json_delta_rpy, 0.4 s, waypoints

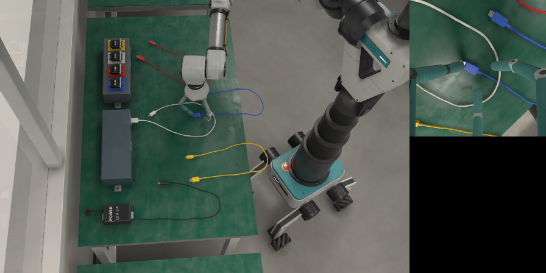R 431 -300 27, -11 5 -99, -91 39 12, 50, tips 0 -31 200, 27 16 200, -28 16 200. Base. Camera 941 398 1544, -28 -35 -89, -85 52 6

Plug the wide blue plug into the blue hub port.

{"arm": {"position": {"x": 0.2, "y": -0.2, "z": -11.7}, "rotation": {"roll": 0.0, "pitch": -0.1, "yaw": 0.0}, "thumb": {"thumb_x": 0.0, "thumb_y": 0.1, "thumb_z": 0.0}, "index": {"index_x": -0.3, "index_y": -0.2, "index_z": 0.0}, "middle": {"middle_x": 0.7, "middle_y": -0.3, "middle_z": 0.0}}}
